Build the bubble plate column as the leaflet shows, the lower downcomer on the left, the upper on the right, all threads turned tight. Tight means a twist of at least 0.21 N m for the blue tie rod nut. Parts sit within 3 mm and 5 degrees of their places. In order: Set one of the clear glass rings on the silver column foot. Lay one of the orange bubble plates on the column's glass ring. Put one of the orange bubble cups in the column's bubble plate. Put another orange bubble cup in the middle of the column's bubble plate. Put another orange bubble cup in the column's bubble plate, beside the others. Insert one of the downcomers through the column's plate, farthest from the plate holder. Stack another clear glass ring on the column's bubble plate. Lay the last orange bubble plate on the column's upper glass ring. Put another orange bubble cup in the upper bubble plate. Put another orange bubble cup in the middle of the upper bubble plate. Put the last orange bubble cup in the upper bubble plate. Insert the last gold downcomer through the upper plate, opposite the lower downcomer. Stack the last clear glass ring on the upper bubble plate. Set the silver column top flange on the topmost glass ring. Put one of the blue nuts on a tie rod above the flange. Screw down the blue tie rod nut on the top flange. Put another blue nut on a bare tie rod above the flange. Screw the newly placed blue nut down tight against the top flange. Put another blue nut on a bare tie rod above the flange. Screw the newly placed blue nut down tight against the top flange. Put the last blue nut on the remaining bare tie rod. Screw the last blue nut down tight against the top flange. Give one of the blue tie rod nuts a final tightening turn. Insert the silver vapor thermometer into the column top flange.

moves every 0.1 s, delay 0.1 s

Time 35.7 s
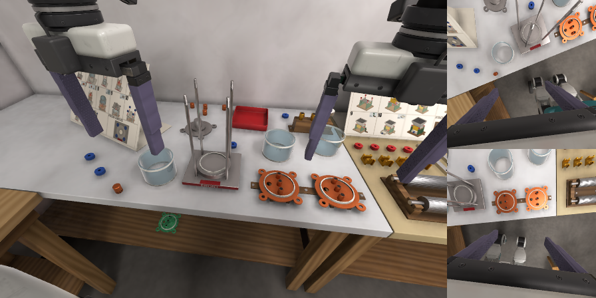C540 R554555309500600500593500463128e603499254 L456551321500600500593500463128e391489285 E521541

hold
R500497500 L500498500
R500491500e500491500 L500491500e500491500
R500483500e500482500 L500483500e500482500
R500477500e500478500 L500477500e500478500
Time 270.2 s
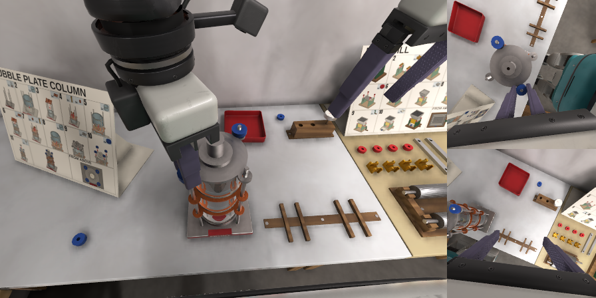C551 R564554324495599513595500533120e624512273 L486564294500600500531500405027e411508295 E496551

L498501501500557500500e501515506
L498501501500557500500e500508503
L497501502500558500500e499502500
L498501502500558500500e499499499
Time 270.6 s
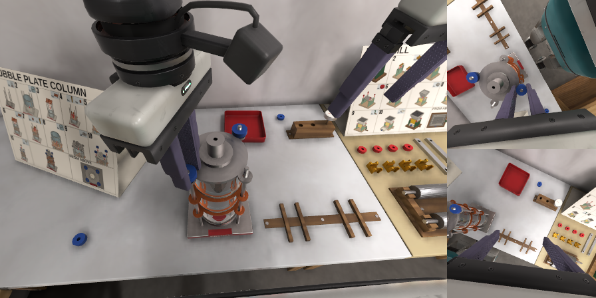C551 R564554324495599513595500533120e624512273 L486564294500600500447500415027e412512296 E496551

L498501502501557500500e499499499
L498501502501557500500e500504501
L498501503500558500500e499501500
L498501503500558500500e499501500
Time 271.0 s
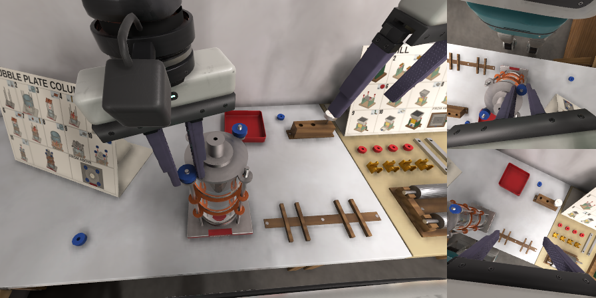C551 R564553324495599513595500533120e624512273 L486564294500600499401500486027e412512297 E496551

L499501503501557500500e498499499
L499501503501557500500e500503501
L499501503501557500500e500500500
L499501503501558499500e499502500
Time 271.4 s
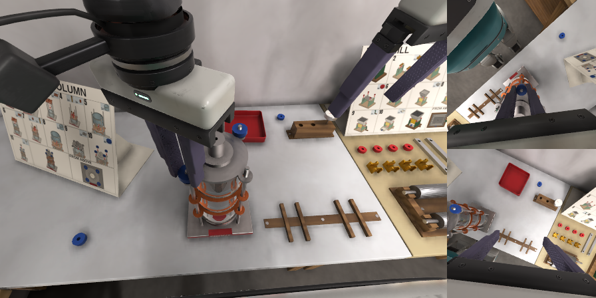C551 R564553324495599513595500533120e624512273 L485564294499600500425500567027e412512297 E496551

L500501503500554499510
L500501502500533500500
L500501502
L500501502500502499500
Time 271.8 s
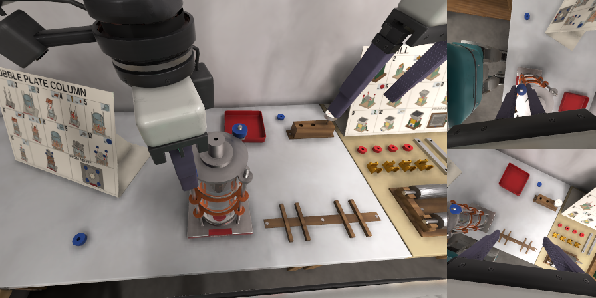C551 R564554324495599513595500533120e624512273 L485564294499600500468500595027e413515298 E496551

hold
hold
L500499500500496500500e499495498
L500500500500475500500e498490496
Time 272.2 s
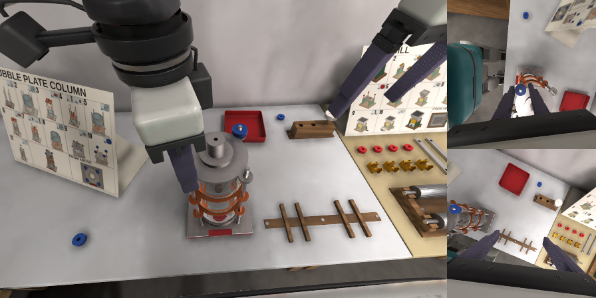C551 R564554324495599513595500533120e624512273 L485564294500600500466500594037e412515297 E496551

L500500500500453500500
L500500500500444500500e496484493
L500500500500443500500
L500499499500442500500
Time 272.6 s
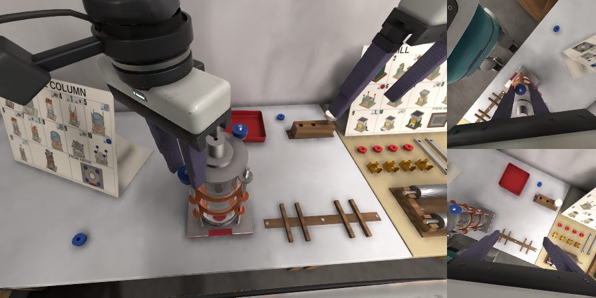C551 R564553324495599513595500533120e624512273 L485564294500600500409500542037e411508295 E496551

L500500500500442500500e499483492
L500500500500442501500
L500500500500442500500e500482491
L500500500500442500500
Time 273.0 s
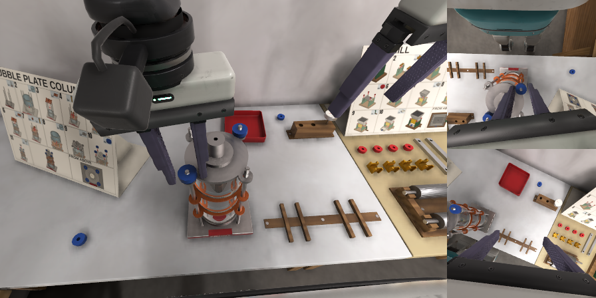C551 R564553324495599513595500533120e624512273 L485565294500600500410500456037e410501291 E496551

L500500500500442500500e500483490
L500500500500443500500
L500499500500443500500e501482489
L500499500500442500500
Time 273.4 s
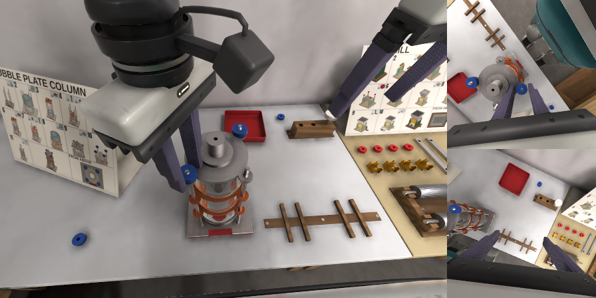C551 R564553324495599513595500533120e624512273 L485564294500600500477500403037e411493286 E496551

L500500500500442500500e503480487
L500500500500442500500
L500500500500442500500e505481486
L500500499500442500500
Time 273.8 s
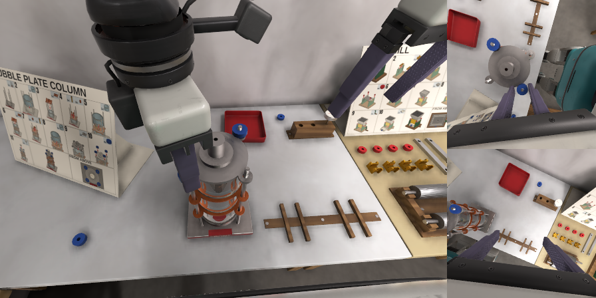C551 R564554324495599513595500533120e624512273 L485565294500600500561500421037e413485281 E496551

L500500499500443500500e507480484
L500500500500443500500
L500500500500442500500e510481482
L500500500500442500500
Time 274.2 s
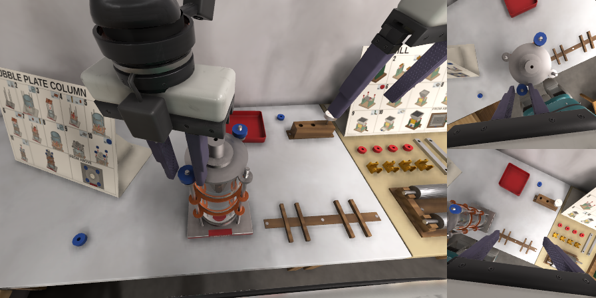C551 R564554324495599513595500533120e624512273 L485565294499600500600501497037e417476273 E496551

L500499500500442499500e508487486
L501499500500442499500e503494494
L500500500500443500500e500501501
L500501501500443500500
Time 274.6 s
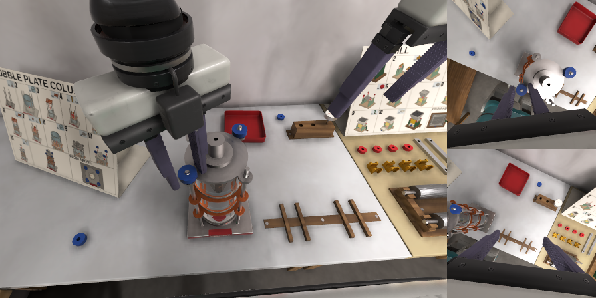C551 R564554324495599513595500533120e624512273 L485564294500600500566500575037e419473270 E496551

L500500500500446500478e504495494
L500499499500467500500
L500500500500489500500
hold
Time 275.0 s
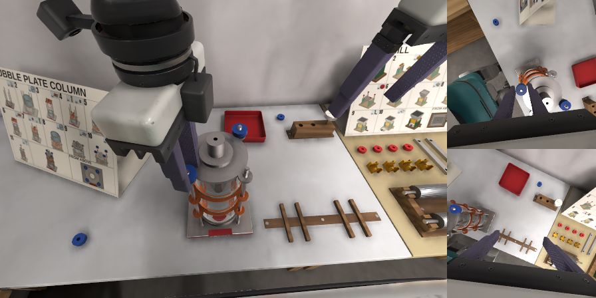C551 R564553324495599513595500533120e624512273 L485564294500600500520500598029e420471268 E496551

hold
hold
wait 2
L500501501500525500500
L500501501500549500500
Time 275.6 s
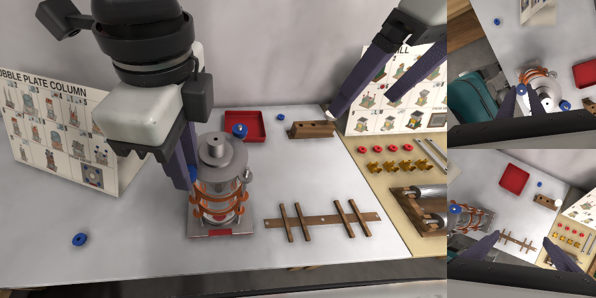C551 R564553324495599513595500533120e624512273 L485564294500600500534500594029e419473270 E496551

L500501501500557500500
L500501501500559499500e488520518
L500501501500559499500
L499501501500558500500
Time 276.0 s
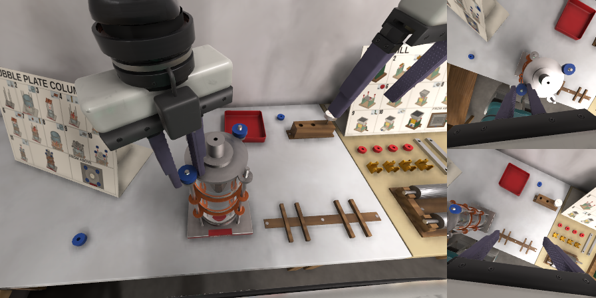C551 R564553324495599513595500533120e624512273 L485564294500600500594500533029e414482278 E496551

L499501501500558500500e493520515
L499501501500558500500
L499501501500558500500e495519513
L499501501500558500500
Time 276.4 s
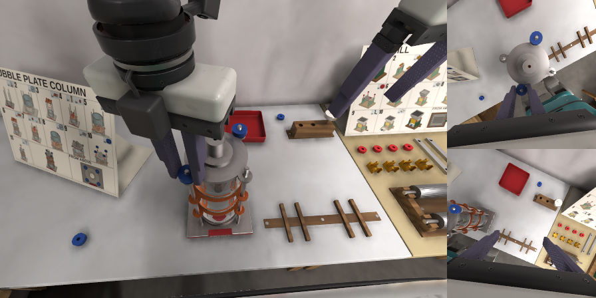C551 R564553324495599513595500533120e624512273 L486564294500600500586500448029e412490285 E496551

L499501501500558500500e496518511
L498501501500558500500
L498501501500558500500
L498501501500558500500e498517509
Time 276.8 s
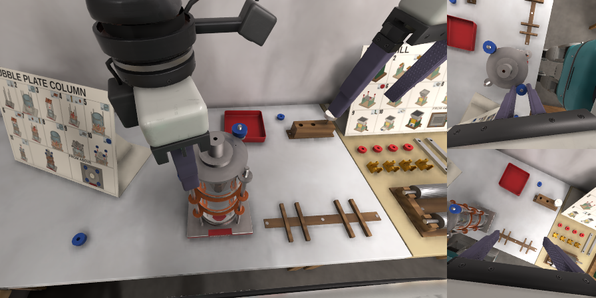C551 R564553324495599513595500533120e623512273 L486564294500600500514500401029e411499290 E496551

L498501501500558500500
L498501502500558500500
L498501502500558500500e500516508
L498501502500558500500
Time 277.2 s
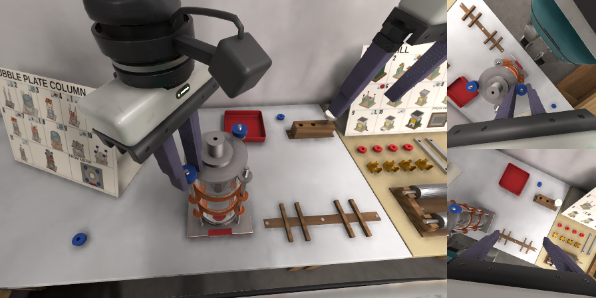C551 R564553324495599513595500533120e624512273 L486565294500600500432500426029e411506294 E496551

L498501502500558500500
L498501502501558500500e503515506
L498501502501558500500
L499501502501558500500e500503501
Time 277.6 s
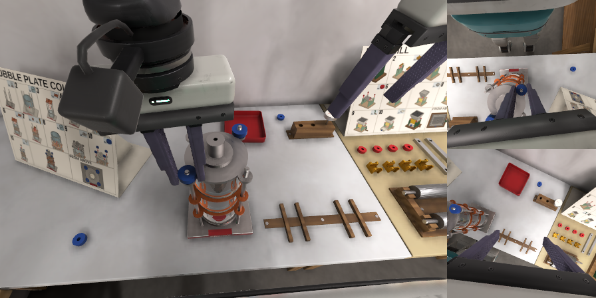C551 R564554324495599513595500533120e624512273 L486565294500600500400500506029e412513297 E496551

L499501502501558500500e499499499
L499501502501558500500e499496498
L499501502500558500500
L499501502500554500510e501511504
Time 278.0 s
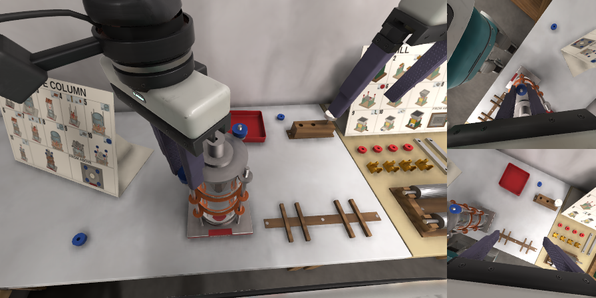C551 R564553324495599513595500533120e624512273 L485565294500600500441500581029e412513297 E496551

L499501502500534500508
L499501502500512500500
hold
L501499500500496500500
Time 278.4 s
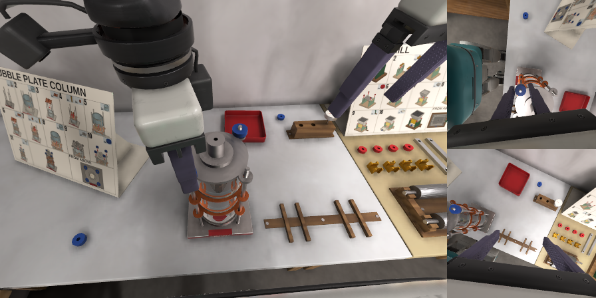C551 R564553324495599513595500533120e624512273 L485565294500600500468500595036e413515297 E496551

L501499499500475500500
L500500499500453500500e496486494
L499500500500444500500
L500500500500442500500e496483493
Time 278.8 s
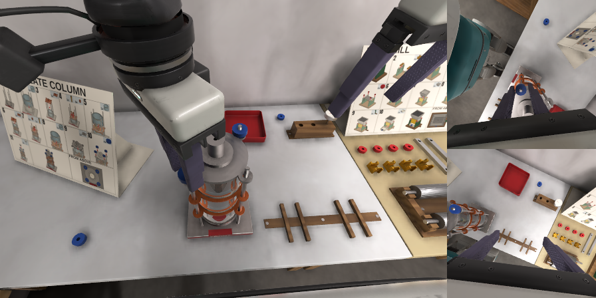C551 R564553324495599513595500533120e624512273 L485564294500600500421500561037e412511296 E496551

L500500500500442500500
L500500500500442500500
L500500500500442500500e499483491
L500500500500442500500
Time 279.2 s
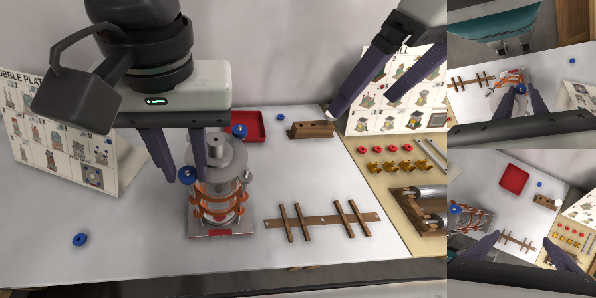C551 R564554324495599513595500533120e624512273 L485565294500600500403500477037e411504292 E496551

L500499500500442500500e500482490
L500500500500443500500
L500500500500443500500e501482490
L500500500500442500500
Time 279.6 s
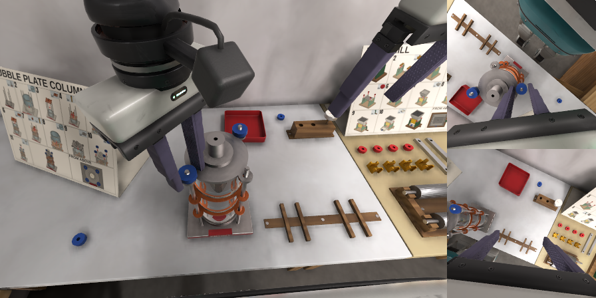C551 R564553324495599513595500533120e624512273 L485565294500600500456500410037e410496288 E496551

L500500500500442500500e503482489
L500500500500442500500
L500499500500442500500e505481487
L500500499500443500500
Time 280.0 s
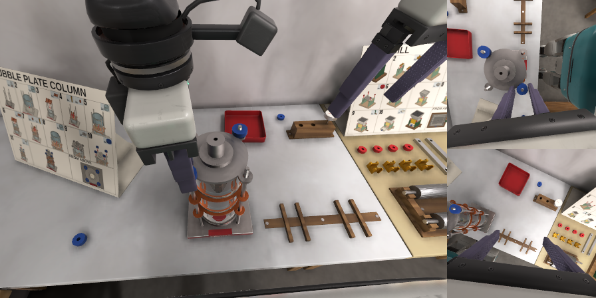C551 R564554324495599513595500533120e624512273 L485565294500600500542500409037e412488283 E496551

L501500500500443500500e506480485
L500500500500442500500
L500499500500442500500e508480483
L500500500500442500500
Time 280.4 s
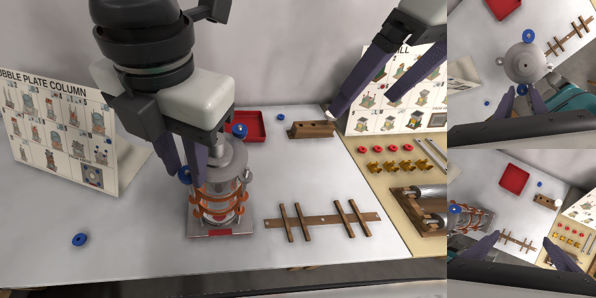C551 R564553324495599513595500533120e624512273 L485565294499600500597501475037e415479276 E496551

L501500500500442500500e511480481
L500500500500443499500e509485485
L500500500500443500500e503493493
L500500500500442500500e501498498
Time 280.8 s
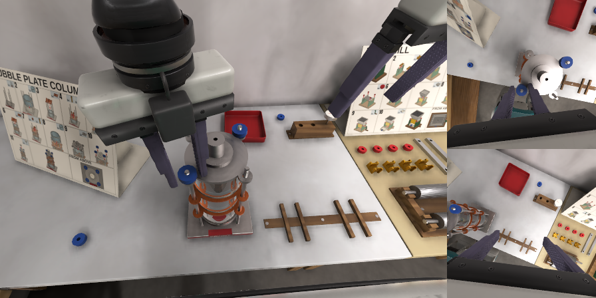C551 R564554324495599513595500533120e624512273 L485565294500600500581500559037e419473270 E496551

L500500500500442500500e502497496
L500500500500446500478
L500500500500467500500
L500500500500489500500
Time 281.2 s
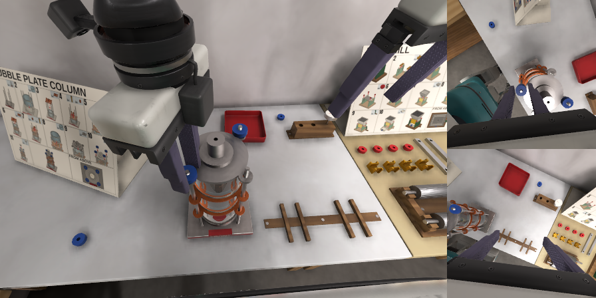C551 R564553324495599513595500533120e624512273 L485565294500600500521500598037e421470267 E496551

L500500500
hold
hold
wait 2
L500500501501525500500
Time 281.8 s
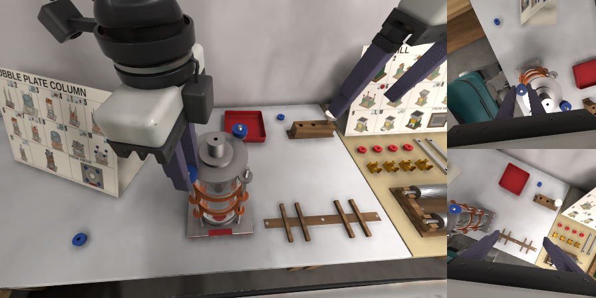C551 R564553324495599513595500533120e624512273 L485565294500600499520501598029e421470267 E496551

L500500501501549500500
L500500501500557499500e486519519
L500500501500558499500
L500500501500558500500e489520517
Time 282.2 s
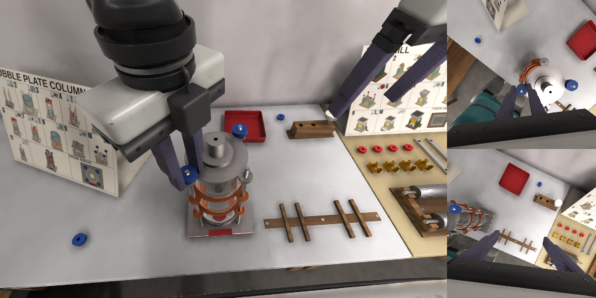C551 R564553324495599513595500533120e624512273 L485565294500600500578500562029e415478275 E496551

L500500501500557500500
L499500500500558500500e492519515
L499500500500558500500
L499500500500558500500e494519514
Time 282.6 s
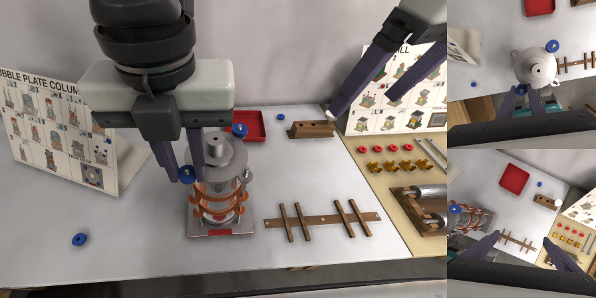C551 R564553324495599513595500533120e624512273 L486565294500600500598500479029e412487282 E496551

L499500501499558500500
L499500501499558500500e496518511
L498500501500557500500
L498500501500557500500
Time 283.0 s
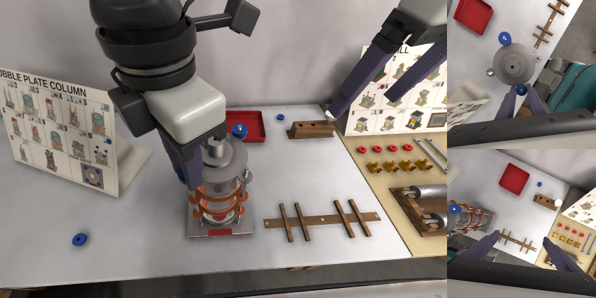C551 R564553324495599513595500533120e624512273 L486565294500600500545500411029e411495288 E496551

L498500501500558500500e498517510
L498500501500558500500
L498500502500558500500
L498500502500558500500e500515507
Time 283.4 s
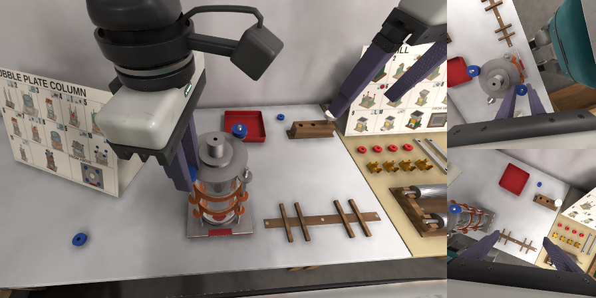C551 R564554324495599513595500533120e624512273 L486565294500600500460500408029e411504293 E496551

L498500502500558500500
L498500502501558500500
L498500502501558500500e502514506
L498500503501558500500
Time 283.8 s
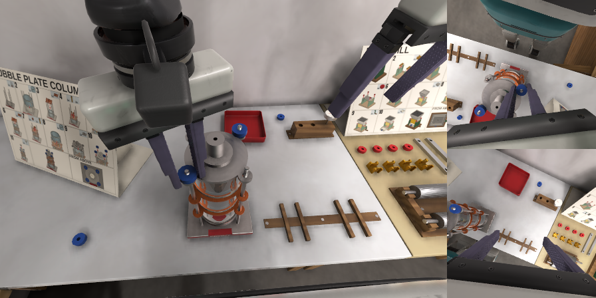C551 R564553324495599513595500533120e624512273 L486565294500600499404500474029e411510296 E496551

L499500503501557500500e501510504
L499500503501557500500e499500500
L499500503501558499500
L499500503501558499500e498500499
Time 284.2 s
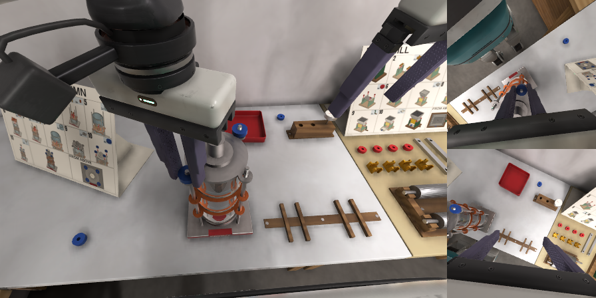C551 R564553324495599513595500533120e624512274 L485565294499600499418500558029e412514297 E496551

L499500502500554500510e499498499
L499500502500533500508
L500500502500511500500
hold
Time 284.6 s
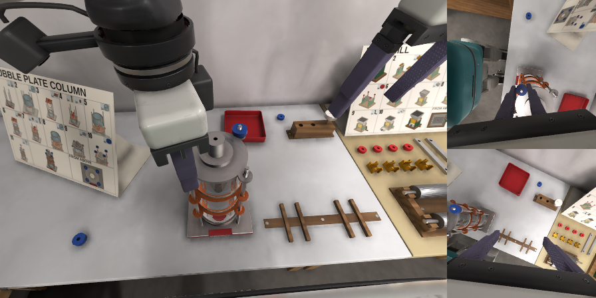C551 R564553324495599513595500533120e624512273 L485565294500600500468500595032e412514297 E496551

L500500500500496500500
L500500499500476500500
L500500499500454500500e496488495
L500500500500444500500
